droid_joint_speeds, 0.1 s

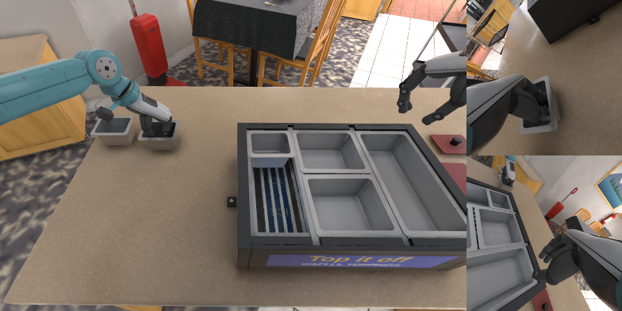R joints 123 77 -100 105 102 -62 -8, 518 -349 186, 0 0 -100, 82 58 0, 27, tips 15 26 125, 21 68 125, 4 67 125. L joints 94 37 -91 70 100 -63 -37, 607 210 18, -9 20 -97, -39 89 22, 0, tips 14 -43 124, 22 -52 126, 4 -50 125. Torso joints 220. Base. Head 0 50. Camera 183 0 456, 64 0 -77, 0 -100 0

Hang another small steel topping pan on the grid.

[0.00, -0.01, 0.00, -0.01, 0.00, 0.00, 0.00, 0.72, 0.000, 0.000, 0.000, 0.000, 0.000, 0.000, 0.000, 0.000, 0.000, 0.03, 0.00, -0.04, -0.01, 0.04, 0.02, -0.01, 1.00, 0.000, 0.000, 0.000, 0.000, 0.000, 0.000, 0.000, 0.000, 0.000, -0.002, 0.000, 0.000, 0.00, 0.00, 0.00]
